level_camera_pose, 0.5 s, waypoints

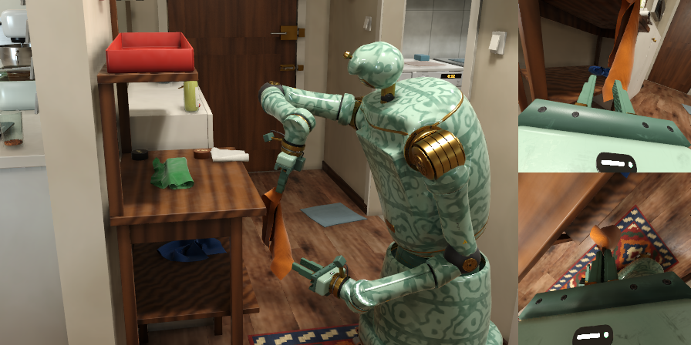R 66 556 1531, -24 97 10, 34 -1 94, 2. L 123 756 1427, -76 -12 64, 64 4 77, 31. Base. Camera 1324, 0 31 95, 100 0 0
R516639633476597510534499594002 L531689607424488564564504577031 B500500500

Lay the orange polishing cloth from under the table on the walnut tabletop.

R516639633477597511539499592002 L526690615417482552553502585031
